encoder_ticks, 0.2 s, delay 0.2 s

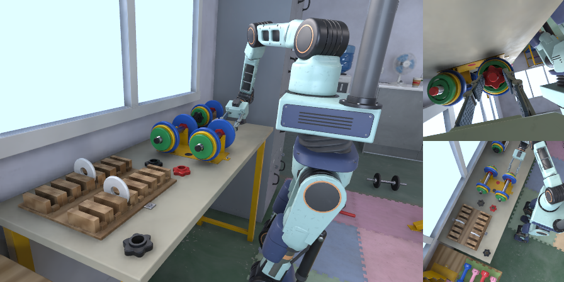R joints 51 80 -11 69 41 97 13, 352 -229 71, 4 91 -41, -100 4 0, 52. Torso joints 440. Base. Camera 25 828 377, 33 -89 -31, -93 -36 5
2625,2954,1924,2828,2513,3154,2193,52,440,0,0,2048

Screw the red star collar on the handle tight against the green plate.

2621,2959,1921,2821,2508,3160,2203,70,440,0,0,2048
